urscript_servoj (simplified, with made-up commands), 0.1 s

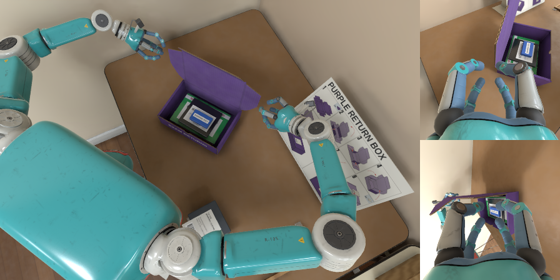R joints 84 76 -96 91 -19 38 -41, 548 -255 223, 29 77 -57, -75 -19 -64, 32, tips 0 -23 123, 23 0 123, 0 23 123, -23 0 123. L joints 53 62 -49 88 -59 47 -99, 564 210 198, 30 -79 -53, -53 -60 60, 32, tips 0 23 123, 23 0 123, 0 -23 123, -22 0 123. Torso joints 413. Base. Camera 122 -297 1018, 28 18 -94, 53 -85 -1
right: servoj([1.4732, 1.3282, -1.6749, 1.5903, -0.3304, 0.6590, -0.7074])
right: rq_move(191)
right: set_thumb([0.000, -0.023, 0.123])
right: set_index([0.023, 0.000, 0.123])
right: set_middle([0.000, 0.023, 0.123])
right: set_ring([-0.023, 0.000, 0.123])
left: servoj([0.9272, 1.0824, -0.8627, 1.5402, -1.0353, 0.8117, -1.7262])
left: rq_move(190)
left: set_thumb([0.000, 0.023, 0.123])
left: set_index([0.023, 0.000, 0.123])
left: set_middle([0.000, -0.023, 0.123])
left: set_ring([-0.022, 0.000, 0.123])
set_torso([0.413])
set_base([0.000, 0.000, 0.0000])

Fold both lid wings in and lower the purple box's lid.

right: servoj([1.3848, 1.2297, -1.6194, 1.4229, -0.2488, 0.7399, -0.7565])
right: rq_move(190)
right: set_middle([0.000, 0.022, 0.123])
left: servoj([0.9264, 1.0832, -0.8617, 1.5414, -1.0342, 0.8118, -1.7271])
left: set_index([0.023, 0.000, 0.124])
left: set_middle([0.000, -0.023, 0.124])
left: set_ring([-0.023, 0.000, 0.124])
set_base([0.000, 0.000, -0.0006])
